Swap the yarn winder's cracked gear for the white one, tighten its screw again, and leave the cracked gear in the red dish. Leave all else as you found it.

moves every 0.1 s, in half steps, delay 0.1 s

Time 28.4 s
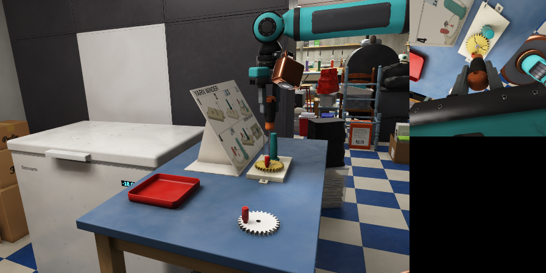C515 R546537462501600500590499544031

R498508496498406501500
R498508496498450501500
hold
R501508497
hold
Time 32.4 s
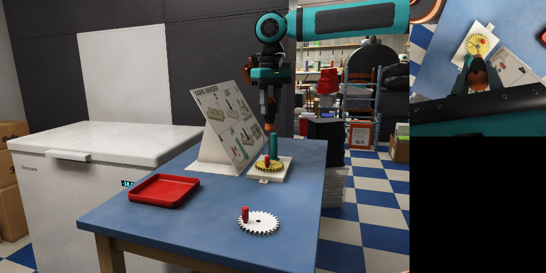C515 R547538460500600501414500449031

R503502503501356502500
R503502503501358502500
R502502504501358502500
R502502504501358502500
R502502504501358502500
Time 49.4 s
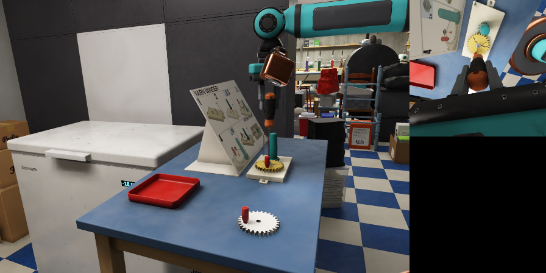C515 R546535461499600499599501510031

R561472543488596497500
R566480554485616496500
R565492563483626492500
R565498567482632490500
R563502568481632487500
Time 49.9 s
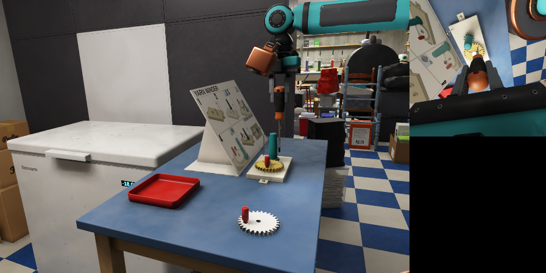C515 R558532471498599490582495443031

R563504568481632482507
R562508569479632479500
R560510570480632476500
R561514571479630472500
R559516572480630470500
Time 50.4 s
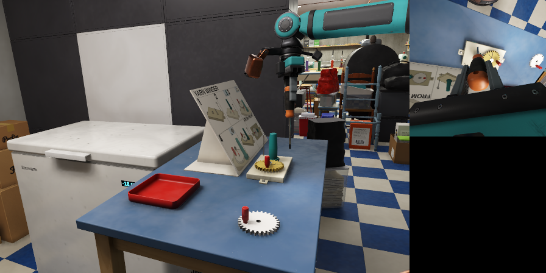C515 R571534487496597476491476403031

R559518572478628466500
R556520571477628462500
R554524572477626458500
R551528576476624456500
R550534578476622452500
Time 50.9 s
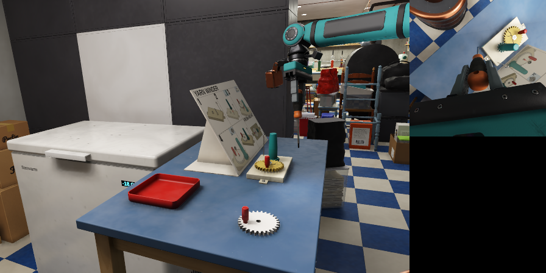C515 R582539502494593464414477455031

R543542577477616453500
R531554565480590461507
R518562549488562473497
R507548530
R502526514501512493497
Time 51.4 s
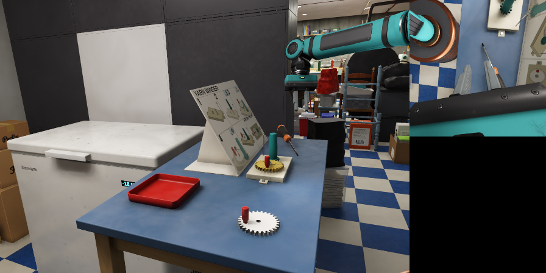C515 R588548514492590457401498513025

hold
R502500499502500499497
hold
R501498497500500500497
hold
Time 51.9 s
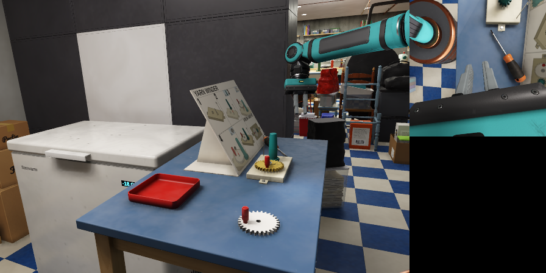C515 R588550515493590458401499516016

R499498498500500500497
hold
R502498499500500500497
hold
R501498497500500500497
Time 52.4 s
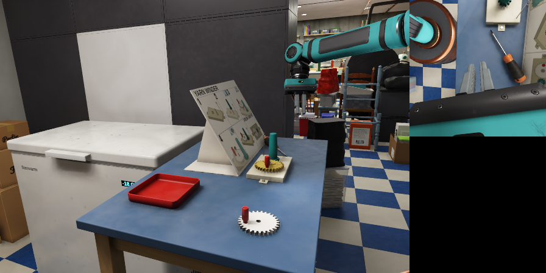C515 R588550515493590457401500516010

hold
R499498498500500500497
R496500500503484507540
R488508503511452524540
R480516505518416540540
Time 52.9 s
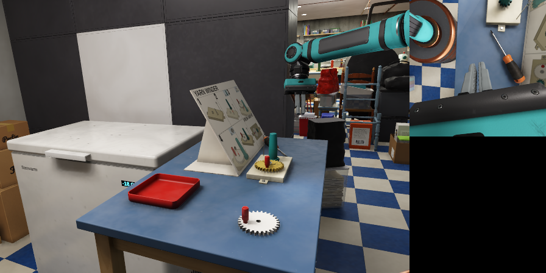C515 R587551515493591458400495507027

R472522506525392550519
R468524508528378553500
R467526508528372553500
R467526508529370550500
R467526508530370548500
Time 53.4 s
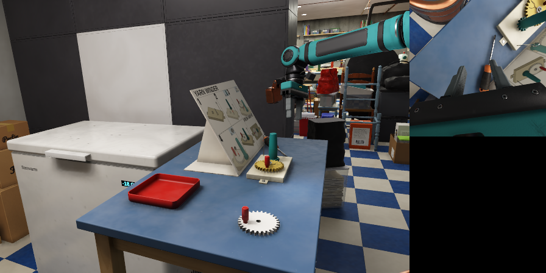C515 R582556517491594467428471437046

R468524508531368545500
R468524508532366543500
R467524508533366540500
R467526508534366537500
R467526508534366533500
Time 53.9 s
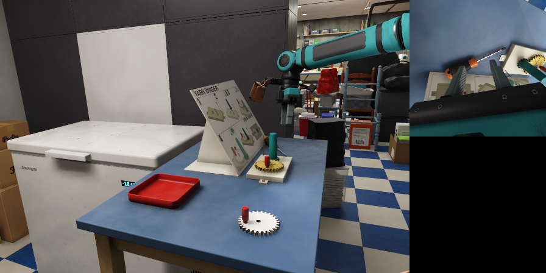C515 R574562519487597479528484405046

R467524508537364529500
R467524510537364525500
R467524510538364522500
R467524508539366518500
R468522508538372516500
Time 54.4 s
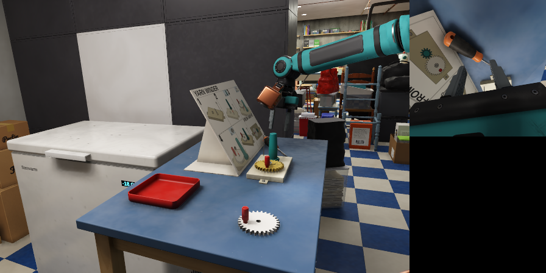C515 R567567521483598491594513470046

R475518507532394512500
R485510505520432506500
hold
hold
R501498497
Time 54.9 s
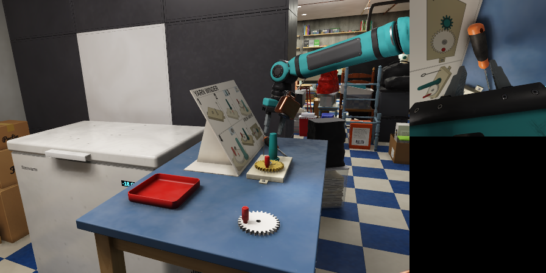C515 R563570522482598496596519519046

hold
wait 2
R502530504
R501560506
R501578508
R502570504
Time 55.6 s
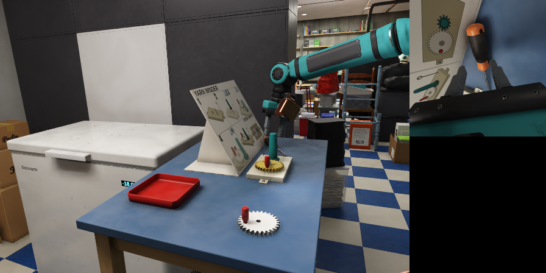C515 R563576523482598496596519519046

R503546501
hold
hold
hold
R501498497
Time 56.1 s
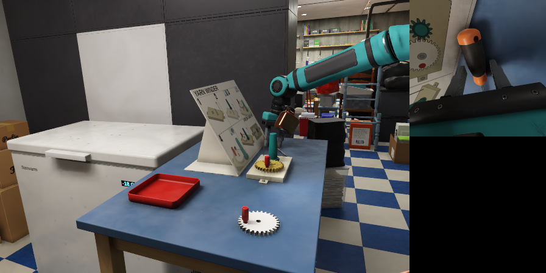C515 R563584523482598496596519519046

hold
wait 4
R499496498501500502460
R499496498501500502460
R501496497500500500468
R502498499
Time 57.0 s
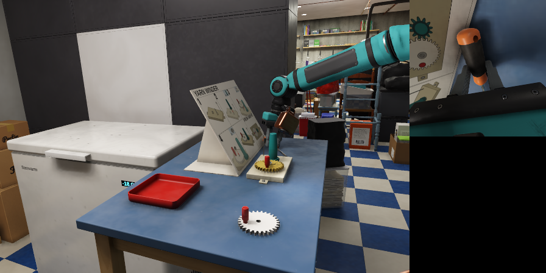C515 R563583523481598497596519519031

R502494499
R502486499
R512472501500504500500
R532460508500512500500
R565458517500524500500
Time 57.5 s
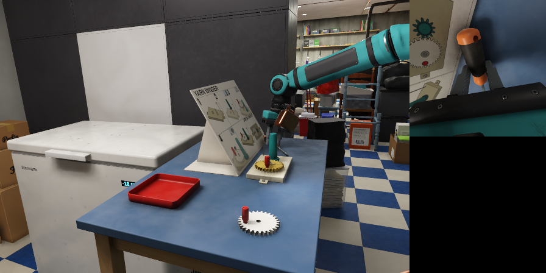C515 R565580524482598497597519517031

R600468527500536500500
R620486534500544500500
R623508535500544500500
R600526527500536500500
R565538517500524500500
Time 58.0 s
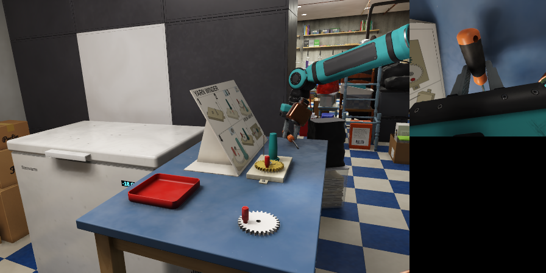C515 R586579530481598502598519491031

R531536506
R512522501
hold
hold
hold
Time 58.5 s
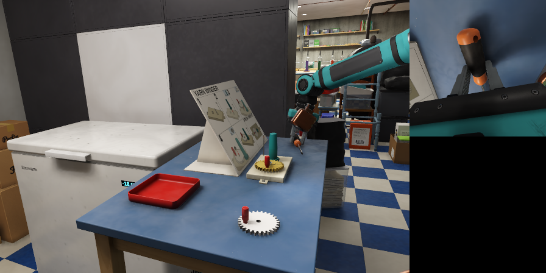C515 R590583531481598503597519486031

R501498497500500500521
hold
hold
hold
R501478493
R500446480
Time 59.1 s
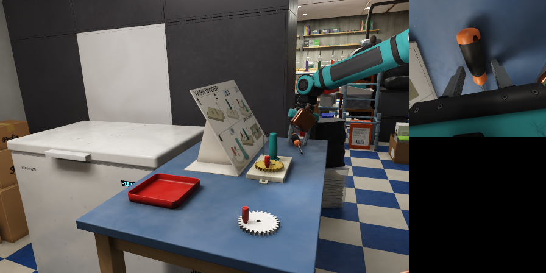C515 R590584531481598502597519485052

R489416452501500497500
R469406417500500496500
R448410390499500492500
R432420373499500492500
R422430366498502490500
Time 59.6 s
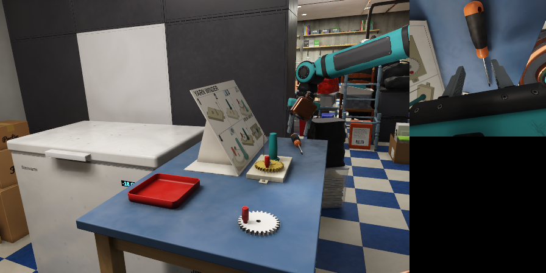C515 R586570520483599503597517485052

R417438364498500490500
R412446362498500490500
R409452361498500490500
R406462360496500491500
R404470359496500491500
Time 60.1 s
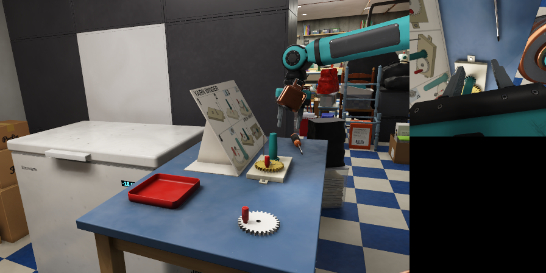C515 R567556490491600502598509485052

R404486359496500491500
R406504358498500490500
R416530371496500491500
R434558392
R457564425497500497500
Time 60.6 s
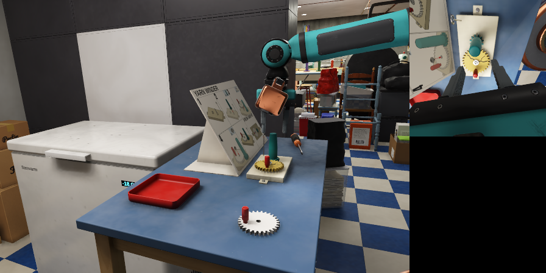C515 R548556463499600501599501484052

R479546457
hold
hold
hold
R502500499500500500500
